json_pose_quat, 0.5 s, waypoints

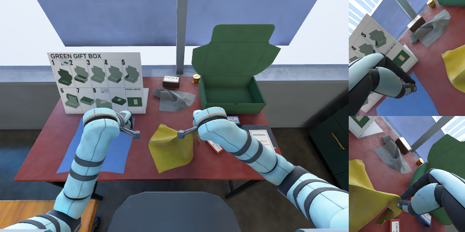R 389 -82 967, 0 0 -100, 100 0 0, 0, tips 13 33 103, 14 46 104, 6 38 52. L 387 164 967, 1 -1 -100, -100 0 -1, 0, tips 12 -34 104, 15 -43 106, 6 -37 57. Base. Head 0 52. Camera 86 0 1464, 58 0 -81, 0 -100 0
{"right": {"position": [0.389, -0.082, 0.967], "rotation": [0.001, 0.707, 0.708, 0.000], "gripper": 0.000, "thumb": [0.013, 0.033, 0.103], "index": [0.014, 0.046, 0.104], "middle": [0.006, 0.038, 0.052]}, "left": {"position": [0.387, 0.164, 0.967], "rotation": [0.001, 0.709, -0.706, 0.006], "gripper": 0.000, "thumb": [0.012, -0.034, 0.104], "index": [0.015, -0.043, 0.106], "middle": [0.006, -0.037, 0.057]}, "base": [0.000, 0.000, 0.000], "head": [-0.002, 0.909]}

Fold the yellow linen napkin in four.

{"right": {"thumb": [0.013, 0.039, 0.101], "index": [0.015, 0.040, 0.102]}, "left": {"thumb": [0.013, -0.037, 0.102], "index": [0.016, -0.041, 0.105]}}
